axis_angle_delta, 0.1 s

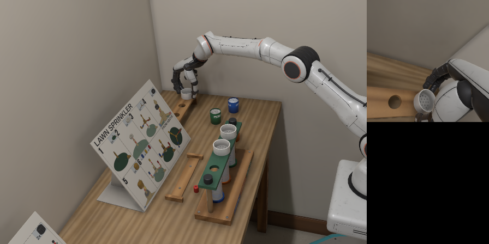R 863 -296 85, 0 0 -100, 92 -39 0, 62, tips 22 24 177, 34 108 179, 9 108 178, -14 57 93, -31 56 85. Base. Camera 147 1163 1046, 38 -73 -57, -91 -40 -9

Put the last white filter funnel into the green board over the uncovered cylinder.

position: 0.0 0.0 0.0; gripper: 5.4; thumb: 0.0 0.4 0.0; index: 0.0 -0.6 0.0; middle: 0.0 -0.5 0.0; ring: 0.0 0.0 -0.1; little: 0.0 0.0 0.0
base: 0.0 0.0 0.0
